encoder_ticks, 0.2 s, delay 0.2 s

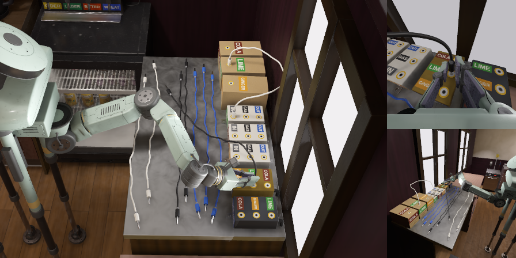R joints -16 109 93 85 132 88 -90, 929 -189 106, 82 30 -48, 34 -94 -1, 15. Torso joints 608. Base. Camera 693 -1164 1433, 2 67 -74, 100 0 3
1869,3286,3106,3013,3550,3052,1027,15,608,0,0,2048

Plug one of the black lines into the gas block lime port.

1871,3257,3121,3011,3556,3042,1015,0,608,0,0,2048
